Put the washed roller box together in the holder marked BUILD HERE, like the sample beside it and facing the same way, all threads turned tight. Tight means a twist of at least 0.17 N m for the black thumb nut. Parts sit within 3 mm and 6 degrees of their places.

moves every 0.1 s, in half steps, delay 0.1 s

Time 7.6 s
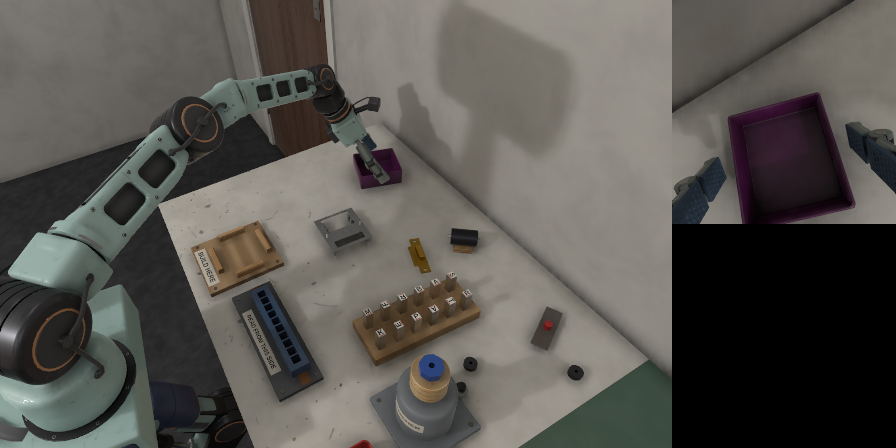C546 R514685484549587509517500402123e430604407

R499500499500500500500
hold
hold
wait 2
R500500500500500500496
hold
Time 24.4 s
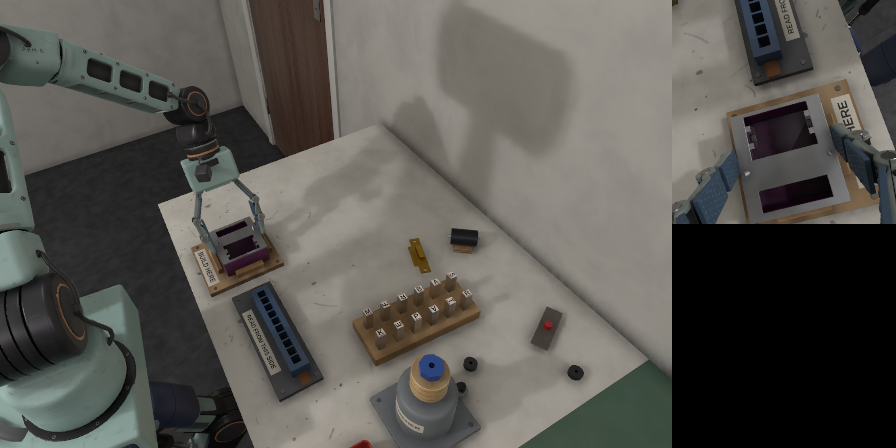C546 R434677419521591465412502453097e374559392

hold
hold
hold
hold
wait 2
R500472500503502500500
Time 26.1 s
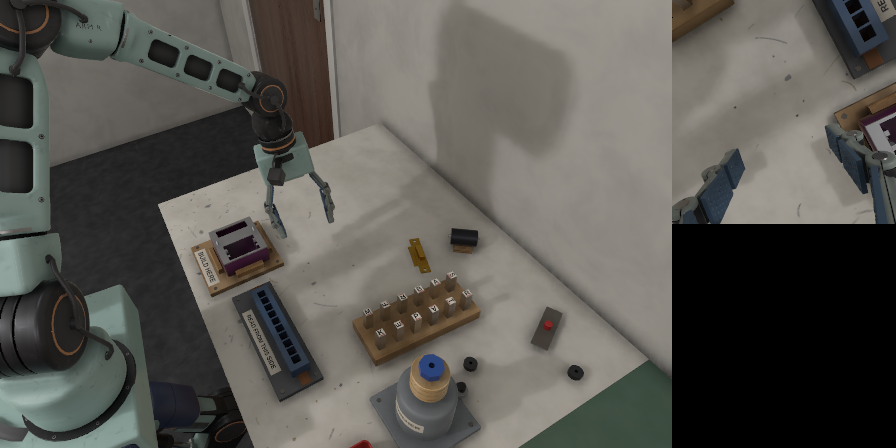C546 R472668418517598489404514475089e398549387

R609500499521514502500
R609498496521514502500
R609498496523514503500
R612500496523514503500
R607500498523514503500
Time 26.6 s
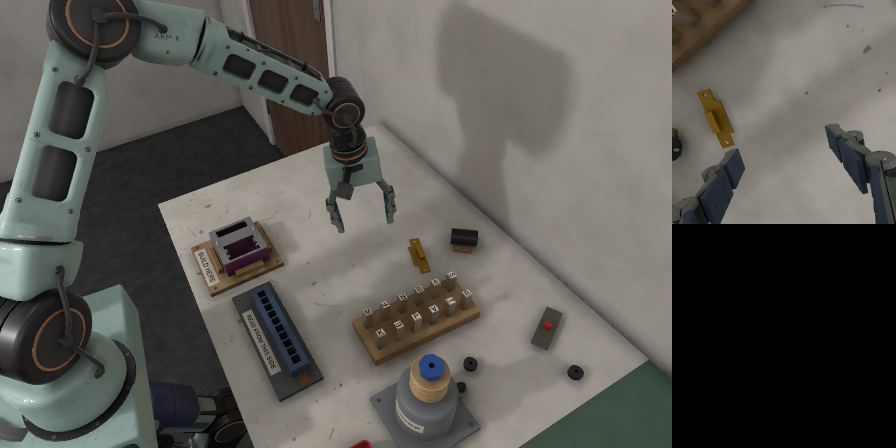C546 R505668416513599508401514493089e423552385

R607498498523516503500e584532482
R609498496523516506500e585540481
R607500498523514506500
R610500498523514506500
R612498496523514506500
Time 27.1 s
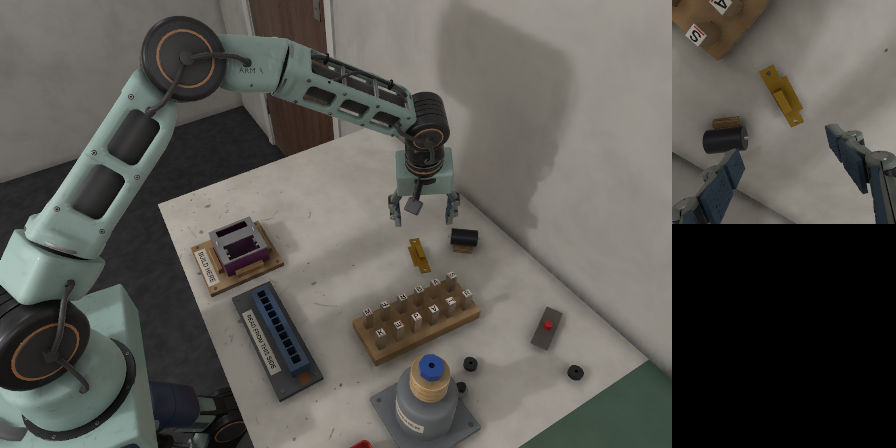C546 R535668415510596526401508509089e447562380

R605504498521514507500
R575520499518512507500
R541534502516510504500
R514526503510506501500
hold
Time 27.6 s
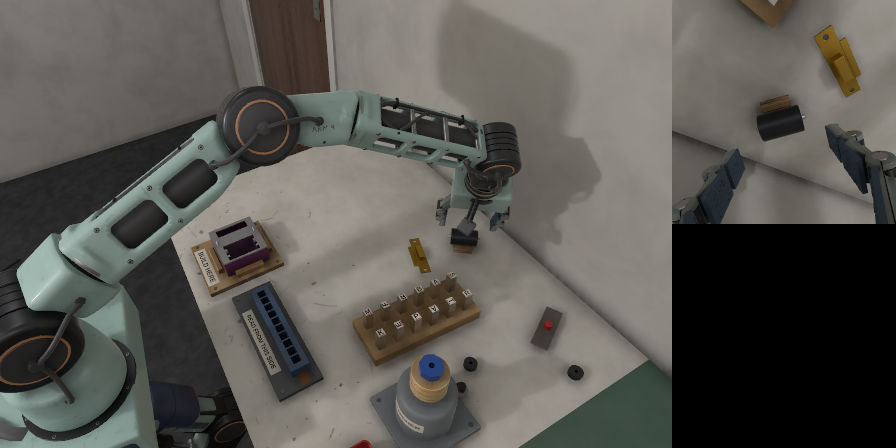C546 R554673414508592540402499521089e467579370

hold
hold
hold
R499518501499500499483
R499534501499498499500
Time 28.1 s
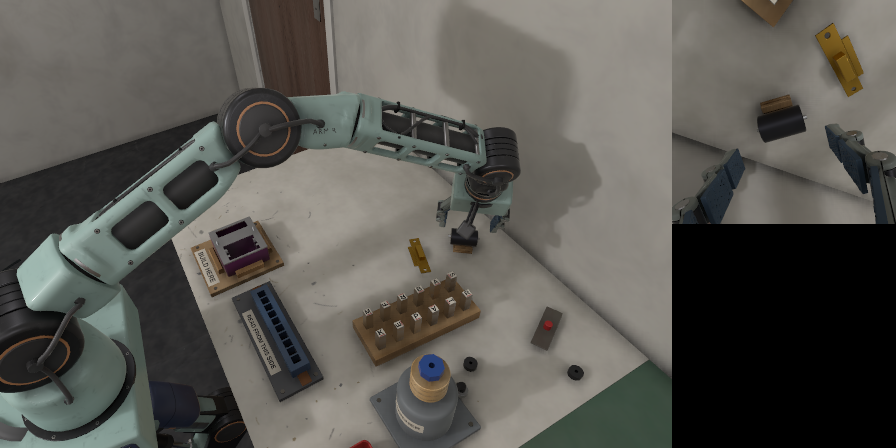C546 R555673414508591540402500521089e467579370

R500540503
R501532504
R501522504
R500514503
R501506501
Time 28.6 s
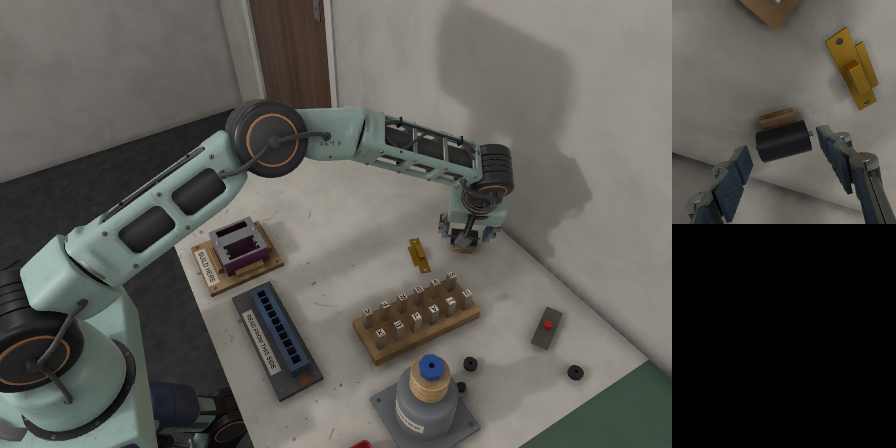C546 R554682415508591540402500520072e469584370

hold
hold
R500498500500500500460
R500498500500500500460
R500500500500500500460
R500500500500500500460
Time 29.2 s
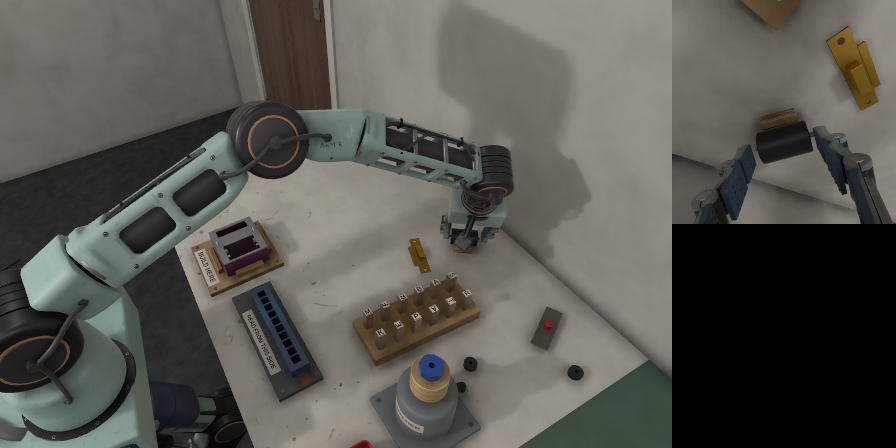C546 R555682415508591540402500520060e469584370

R500500500500500500490
R500500500500500500490
R500500500500500500490
hold
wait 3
R489480500499498499500
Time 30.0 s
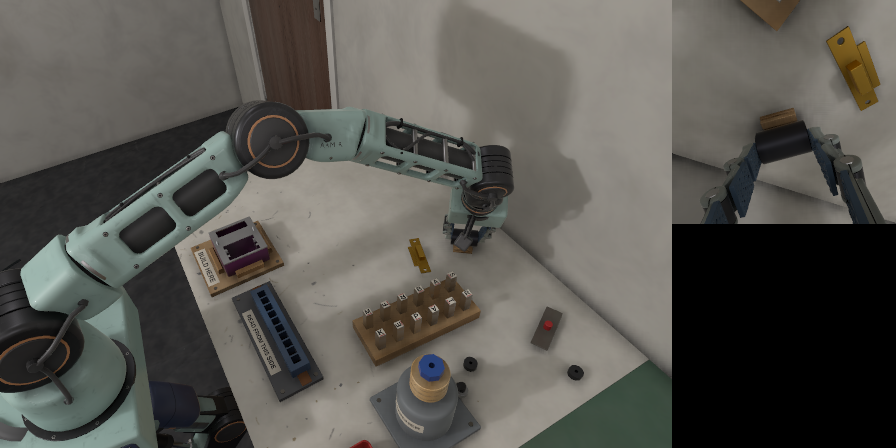C546 R555682415508591540402500520054e469584370

R473458501496496499500
R448442501494490497500
R425442498490486496500
R412442497489484497500e425418521
R408446498487484499500
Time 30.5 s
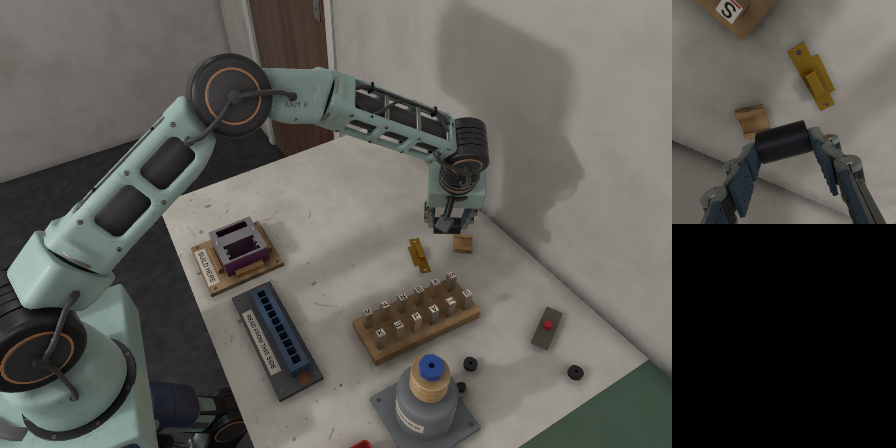C546 R542670415509593536401504512054e460570373

R405454498487484499500
R401460497487484499500
R398472497487482499500
R397482498487482499500
R394490498487482499500
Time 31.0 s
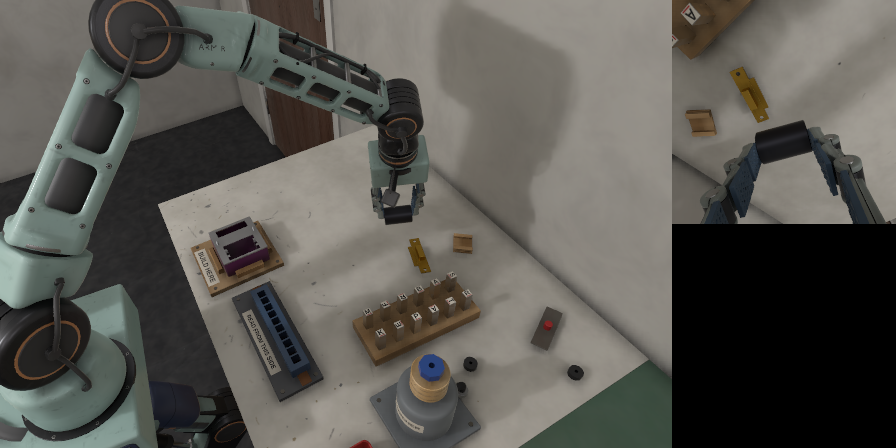C546 R519660415507596527400508498054e439551375

R395496497489484500500
R393500497489484500500
R395500497489484500500
R395502497489484500500e436476493
R395504497487482501500
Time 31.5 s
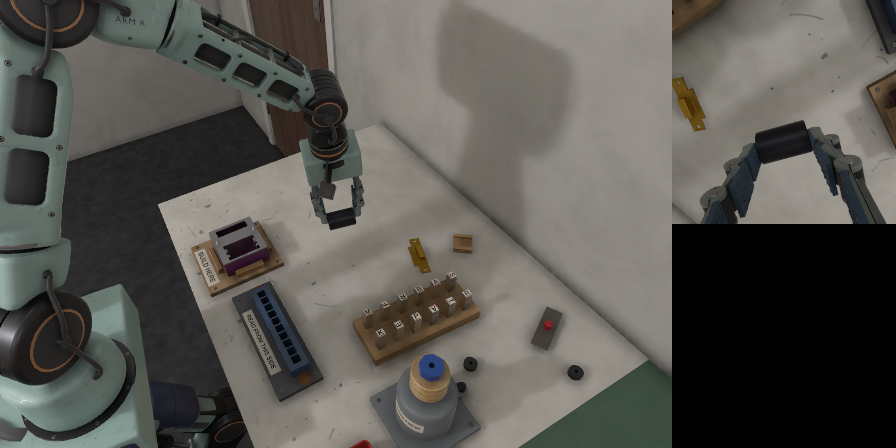C546 R487659414505598518402508481054e420540371

R397506498489482500500
R395508497489484500500
R397510495490484501500
R398510497489484503500
R398512497489484503500
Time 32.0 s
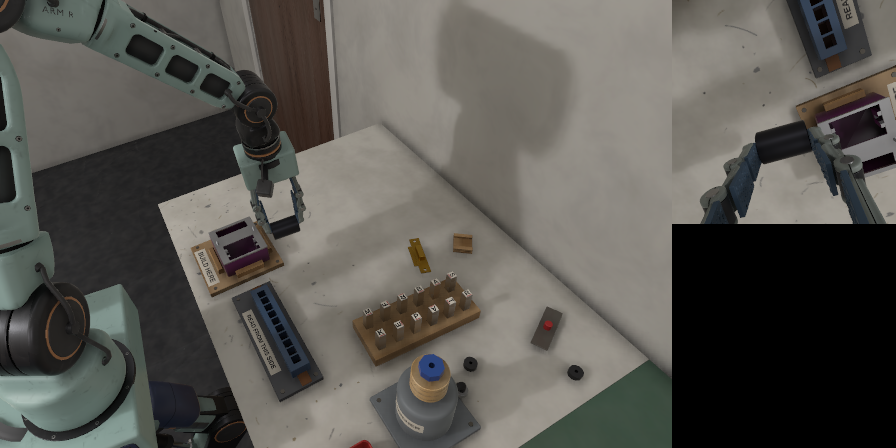C546 R459661413503600508407506465054e405534367

R401514497489484503500
R418512497492486503500
R445508498494490503500
R470504498
hold
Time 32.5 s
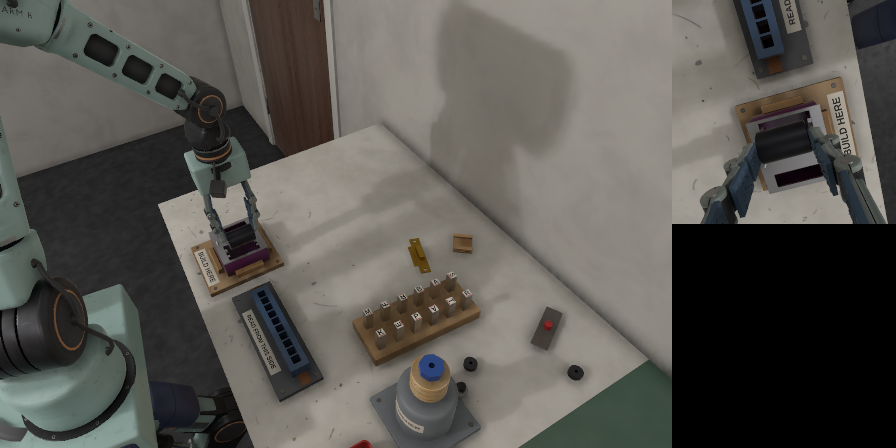C546 R438664413502600501412502453054e395533365

R500500500500500500500
hold
R500502500
R499512501
R500524503499500499500
R500532503
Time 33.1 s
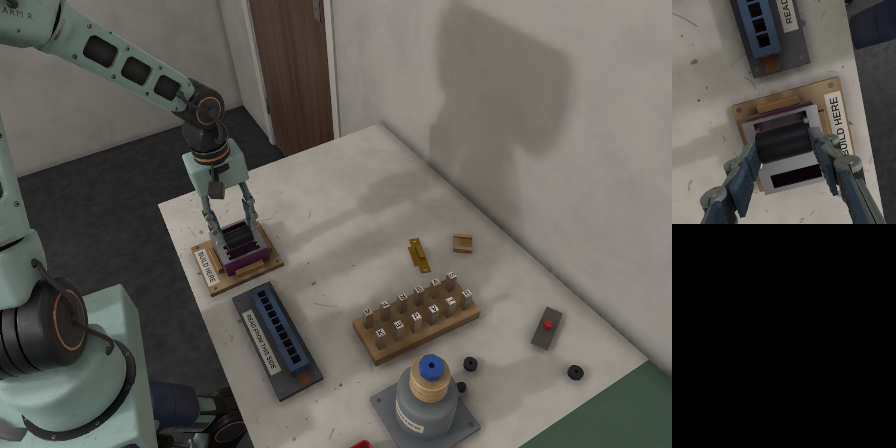C546 R437665413502600501412502453054e395533366

R501536501
R500536500
R501532499
R499518499
R500504500
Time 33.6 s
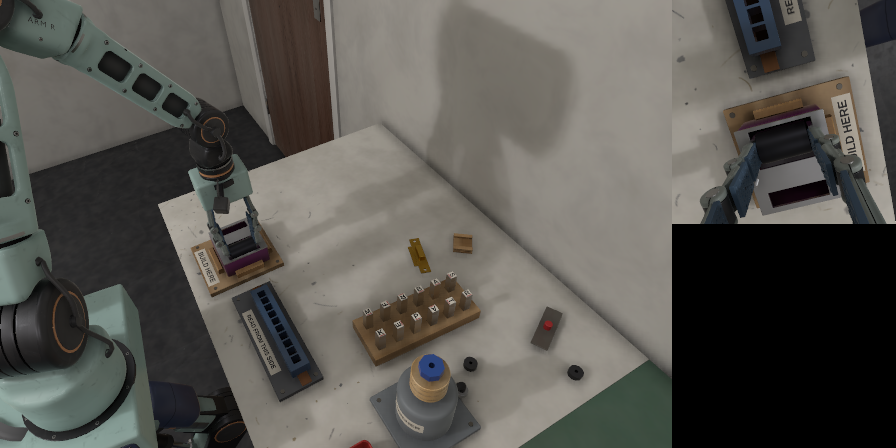C546 R437675414502600500412502453054e396537373

hold
hold
R500502500499500499510
R500502500499500499509
hold
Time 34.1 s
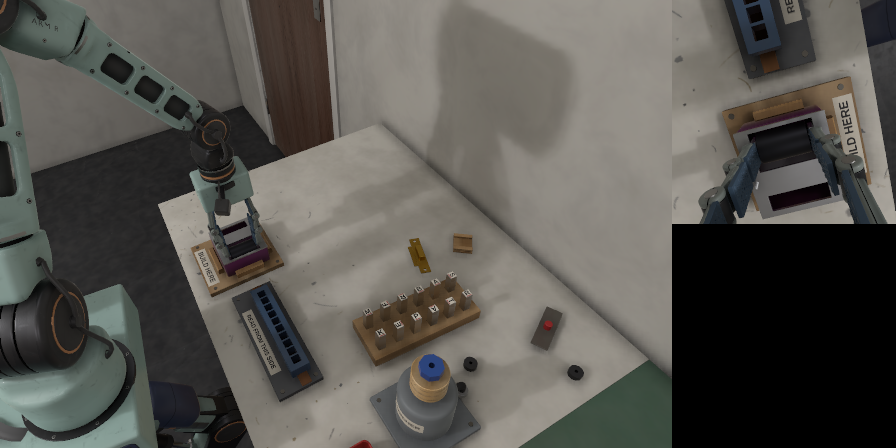C546 R438676414502600499412501453060e397538373

hold
hold
hold
hold
R506476497501498499500
R514450494501492499500
